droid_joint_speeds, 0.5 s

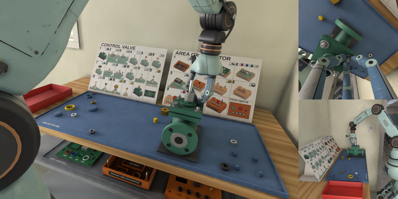R joints 28 22 93 4 58 55, 445 -233 1020, -1 0 -100, 10 -100 0, 12, tips 0 -15 146, 8 11 146, -14 2 146. Torso joints 270. Base. Camera -106 -242 1238, 86 30 -41, 36 -93 6

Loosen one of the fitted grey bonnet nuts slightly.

[0.00, 0.00, 0.00, 0.00, 0.00, 0.29, 0.82, 0.000, -0.033, 0.010, 0.034, 0.025, 0.014, -0.040, 0.018, 0.013, 0.000, 0.000, 0.000, 0.000]
